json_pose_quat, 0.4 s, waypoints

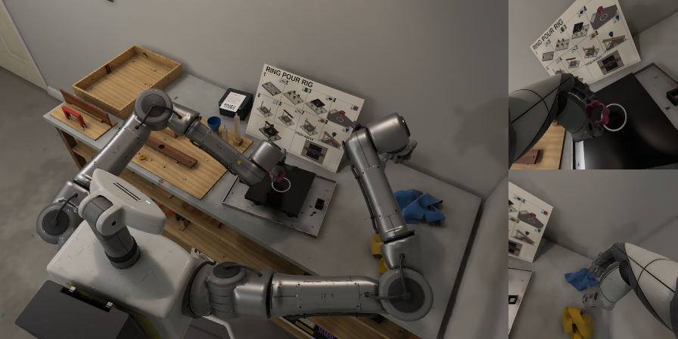R 566 -521 1202, 1 0 -100, 89 -45 1, 46, tips 14 20 134, 25 82 135, 6 82 135, -11 43 71. L 595 -192 985, 0 1 -100, -99 -11 0, 42, tips 14 -21 134, 26 -79 135, 7 -80 135, -11 -47 60. Base. Camera -209 -423 2002, 60 23 -77, 36 -93 0
{"right": {"position": [0.566, -0.521, 1.202], "rotation": [0.002, 0.853, 0.522, 0.002], "gripper": 0.046, "thumb": [0.014, 0.020, 0.134], "index": [0.025, 0.082, 0.135], "middle": [0.006, 0.082, 0.135], "ring": [-0.011, 0.043, 0.071]}, "left": {"position": [0.595, -0.192, 0.985], "rotation": [0.004, -0.743, 0.669, 0.007], "gripper": 0.042, "thumb": [0.014, -0.021, 0.134], "index": [0.026, -0.079, 0.135], "middle": [0.007, -0.080, 0.135], "ring": [-0.011, -0.047, 0.060]}, "base": [0.000, 0.000, 0.000]}

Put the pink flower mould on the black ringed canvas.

{"right": {"position": [0.567, -0.521, 1.202], "thumb": [0.013, 0.020, 0.134], "index": [0.025, 0.081, 0.136]}, "left": {"position": [0.599, -0.210, 0.954], "rotation": [0.002, -0.710, 0.704, 0.004], "gripper": 0.027, "thumb": [0.016, -0.053, 0.125], "index": [0.024, -0.063, 0.131], "middle": [0.006, -0.065, 0.130], "ring": [-0.011, -0.046, 0.060]}}
